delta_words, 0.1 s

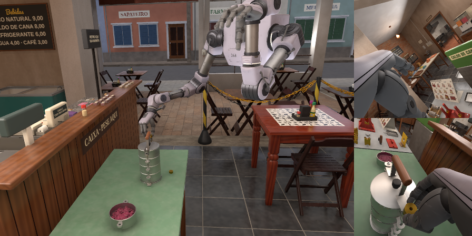R -179 574 1425, 18 96 -19, -71 -1 -70, 18, tips 15 29 124, 22 62 125, 5 62 125, -12 43 56, -28 40 51. L 165 13 837, -40 82 -40, 62 57 54, 96, tips 15 12 123, 26 -105 124, 5 -106 125, -16 -106 122, -40 -102 103. Base. Camera 1601, -1 31 95, 100 3 0

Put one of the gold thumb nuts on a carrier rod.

R down 1 away 1 cw 10 close 15t502523492i499491497m500489495r500500500l500500500 L right 0 B500500500
